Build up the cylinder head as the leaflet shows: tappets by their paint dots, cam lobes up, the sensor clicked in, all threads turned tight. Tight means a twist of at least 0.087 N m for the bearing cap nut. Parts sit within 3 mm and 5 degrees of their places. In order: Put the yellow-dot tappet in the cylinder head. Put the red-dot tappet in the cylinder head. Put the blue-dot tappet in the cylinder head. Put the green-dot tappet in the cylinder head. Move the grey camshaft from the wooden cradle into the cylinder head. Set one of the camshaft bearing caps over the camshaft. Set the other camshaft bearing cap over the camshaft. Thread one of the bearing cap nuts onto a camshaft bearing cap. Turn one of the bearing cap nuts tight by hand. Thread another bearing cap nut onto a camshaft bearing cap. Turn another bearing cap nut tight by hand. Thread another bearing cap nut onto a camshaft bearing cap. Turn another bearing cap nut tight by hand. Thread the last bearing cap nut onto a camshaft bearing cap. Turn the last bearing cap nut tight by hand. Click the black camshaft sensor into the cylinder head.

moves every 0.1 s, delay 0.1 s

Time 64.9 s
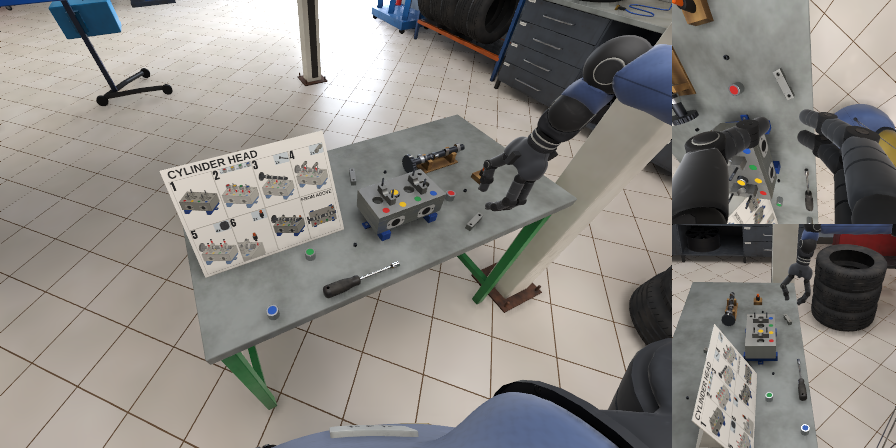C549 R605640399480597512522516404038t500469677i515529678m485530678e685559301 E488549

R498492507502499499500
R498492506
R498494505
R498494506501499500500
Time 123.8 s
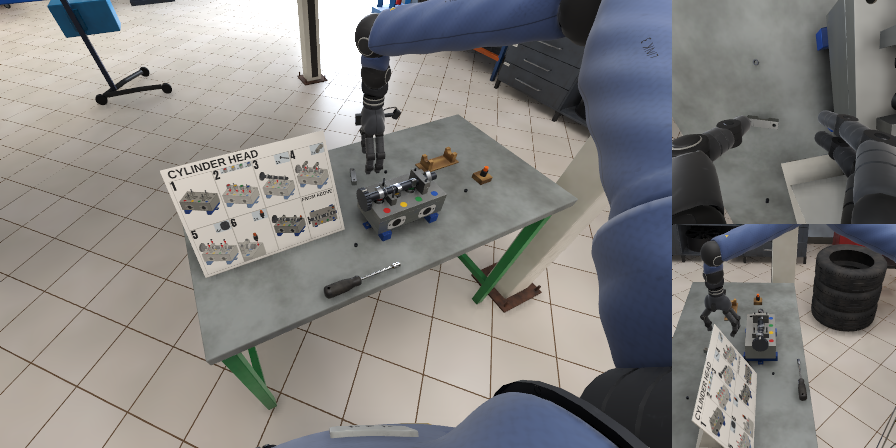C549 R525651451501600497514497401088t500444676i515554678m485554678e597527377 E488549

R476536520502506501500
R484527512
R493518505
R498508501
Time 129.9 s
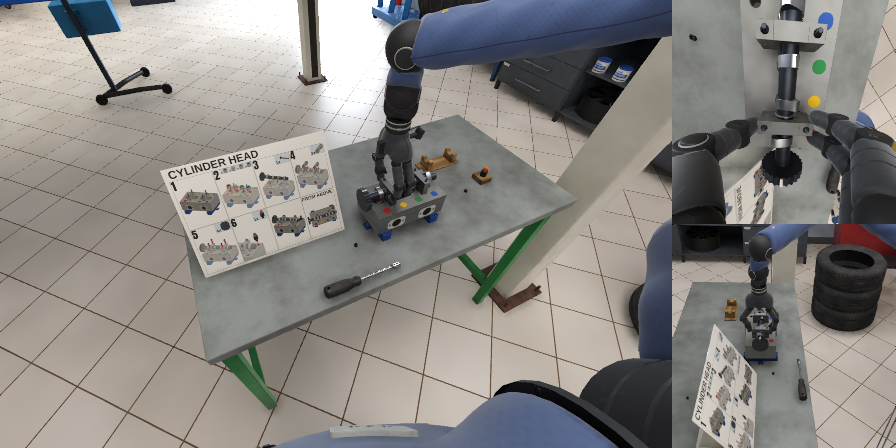C549 R537642409502600499543499410064t500456676i515543678m485543678e627521363 E488549

hold
R499499499
hold
Rt500511500i500492500m500491500
Rt500500503i500502502m500502502
Rt500475506i500521505m500521505
Rt500458501i500541501m500541501
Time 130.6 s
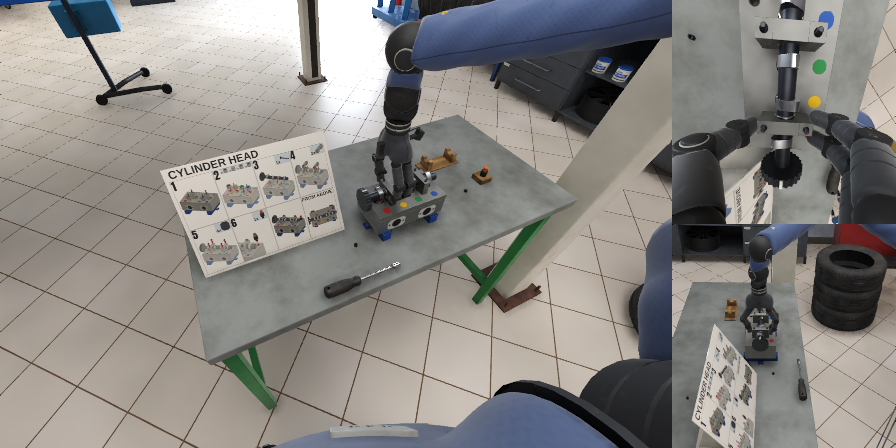C549 R537642409502600499543499410065t500456677i515543678m485544679e627521363 E488549

Rt500458498i500543498m500542498
Rt500474495
Rt500489497m500513497
hold
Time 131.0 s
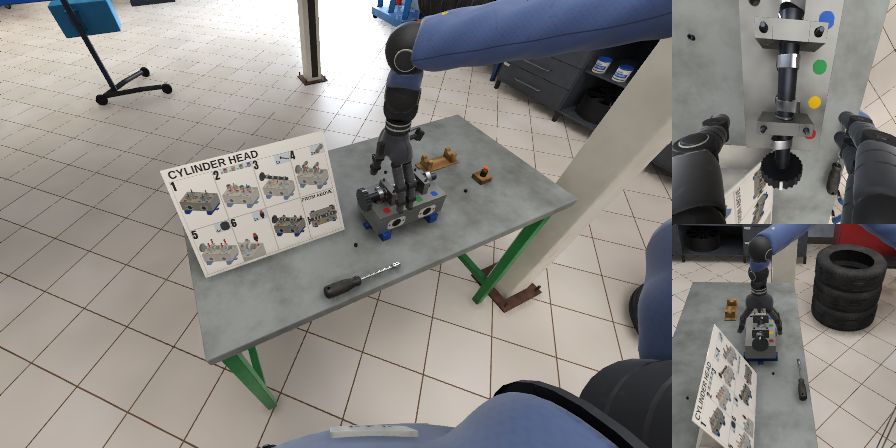C549 R537642409502600499543499410146t500415679i515583680m485583680e627521363 E488549

Rt500497499
R499495499t500507500i500492500m500492500
R500487500t500511500i500489500m500487500
R500481507t500511499i500489499e498490498
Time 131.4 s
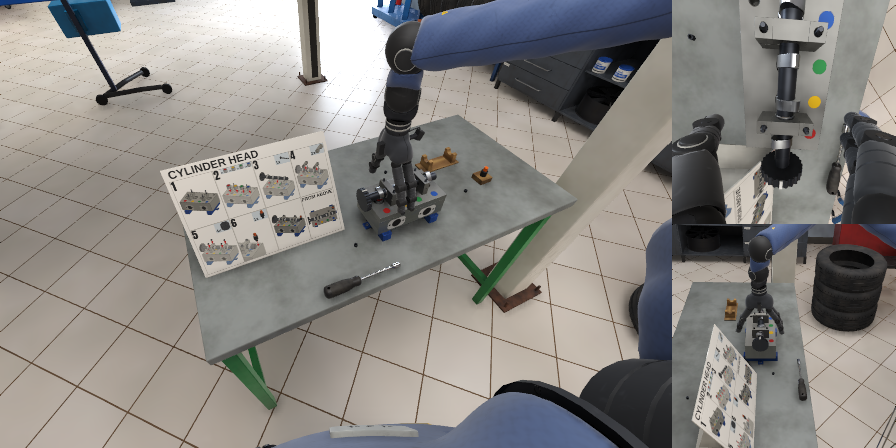C549 R537642409502600499543499410152t500410677i515588679m485589679e627521363 E488549

R501478519500499500500t500509499i500490499m500490499
R502480530500497499500t500507499i500489499m500490499
R503485536500496500500t500506500i500488500m500489500
R504490538501496500500t500506500i500488500m500488500
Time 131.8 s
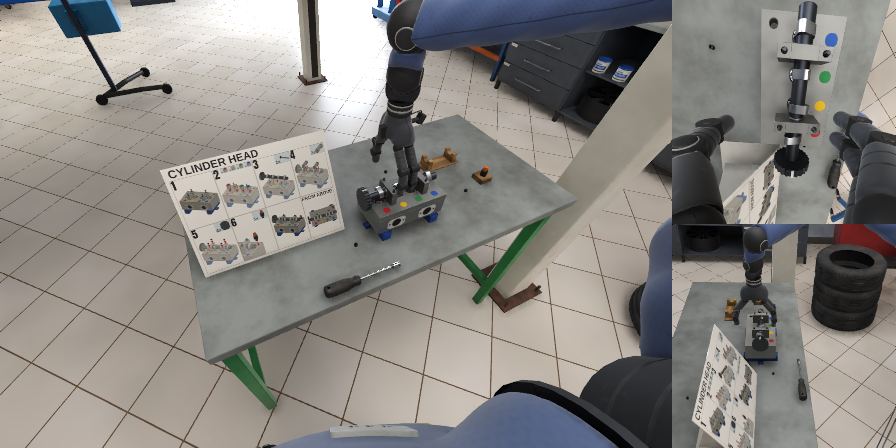C549 R538633417502600499544499410127t500423677i515573678m485573678e625516363 E488549

R504491538501496500500t500507500i500487500m500488500
R504493538501495500500t500508500i500487500m500488500e480497510
R504495538501495500500t500508500i500487500m500488500
R503499538501495500500t500508500i500487498m500488500
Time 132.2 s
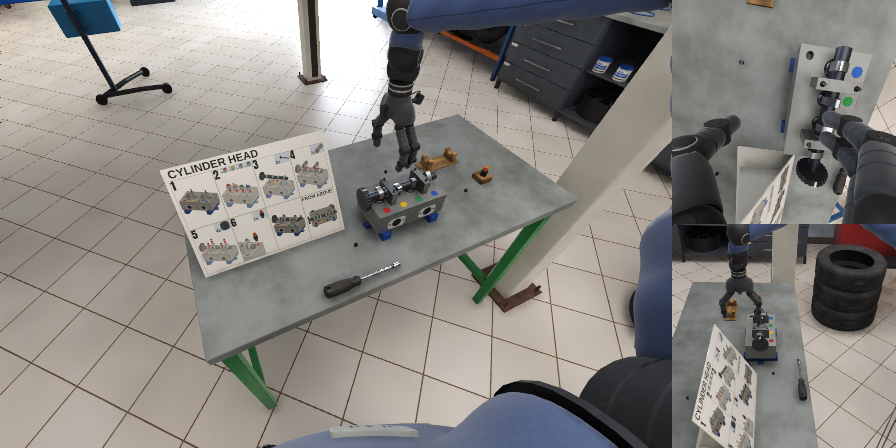C549 R540630434501600499550498414104t500432677i515558678m485559678e618514366 E488549

R504505537501495500500t500509500i500488493m500488496
R504511536501494500500t500510500i500488488m500488491
R503517533502494500500t500510500i500487485m500487484
R503524528502495500500t500510500i500489489m500488486
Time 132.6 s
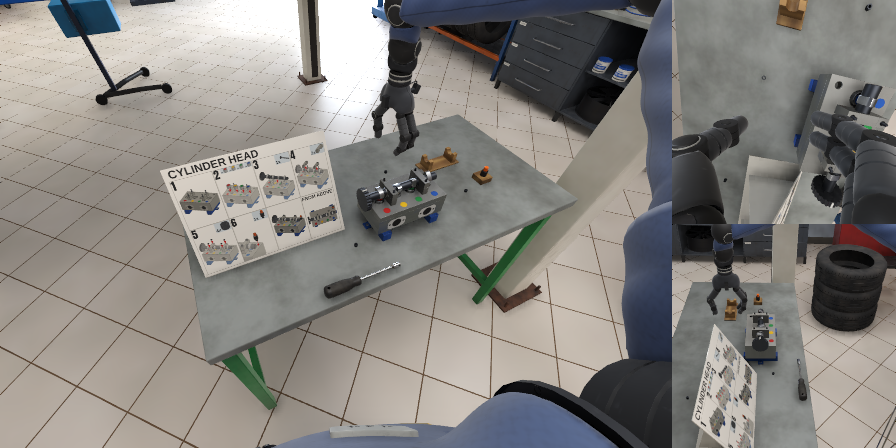C549 R542632448501600499556499417082t500440677i515543674m485546676e609516371 E488549

R503529525501496500500t500511494i500489494m500489491
R502532520501496500500t500512489i500491498m500490497
R501534516502496500500t500512484i500494499m500494499e483523511
R501537511502497500500t500512487i500494500m500494500e486523509
